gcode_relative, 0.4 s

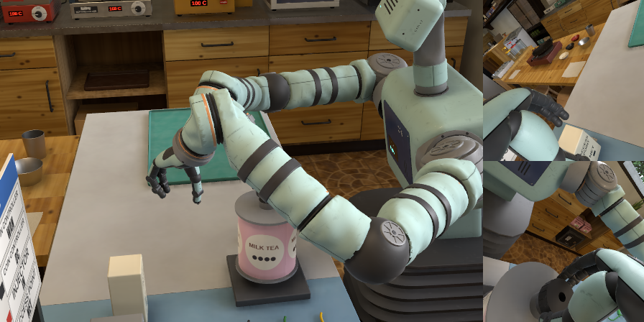R 411 145 224, -1 1 -100, -86 50 1, 41, tips 13 13 104, 18 66 105, 3 66 105. L 570 254 281, -8 -15 -99, -87 50 0, 50, tips 13 -8 105, 18 -71 106, 4 -70 106. Base. Camera 501 1094 776, -4 -89 -46, -100 5 -1

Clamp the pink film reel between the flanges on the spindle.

T1 G91 G1 X0.3 Y-0.2 Z-0.3 A0.3 B0.0 C9.0 S22.2
T1 M100 (thumb) 1.5 16.7 -3.4
T1 M100 (index) -1.0 -9.9 -1.4
T1 M100 (middle) -0.2 -3.4 -0.8
T2 G91 G1 X0.0 Y-0.3 Z0.1 A0.0 B0.0 C0.0 S50.4
